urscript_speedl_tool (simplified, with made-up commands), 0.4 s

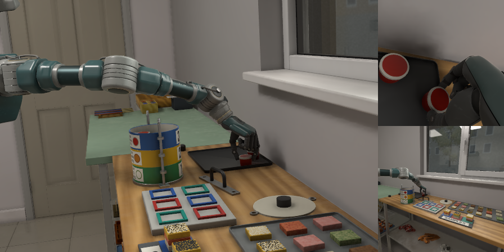R 156 396 1519, 0 100 0, 95 0 -32, 23, tips 15 20 124, 15 72 125, 7 43 70, -10 40 62, -21 39 56. Base. Camera 1272, -1 18 98, 100 7 0

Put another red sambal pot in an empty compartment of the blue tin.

speedl(in_tool([-0.001, -0.001, -0.050, 0.00, 0.00, 0.00]), a=5)
rq_move(232)
set_thumb([0.000, 0.000, 0.000])
set_index([0.000, 0.000, 0.000])
set_middle([0.000, 0.000, 0.000])
set_ring([-0.001, 0.002, -0.001])
set_little([0.000, 0.000, 0.000])
set_base([0.000, 0.000, 0.000])
